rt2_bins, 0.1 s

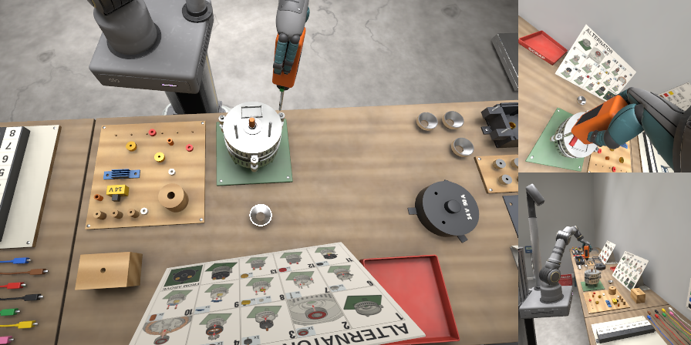R 289 423 304, -2 -1 -100, 99 -17 -2, 36, tips 13 15 104, 17 63 105, 3 63 105. Base. Camera 642 403 674, -35 -2 -94, -10 100 1

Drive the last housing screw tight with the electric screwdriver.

0 130 115 131 128 128 116 188 128 128 128 128 128 128 128 128 128 128 128 128
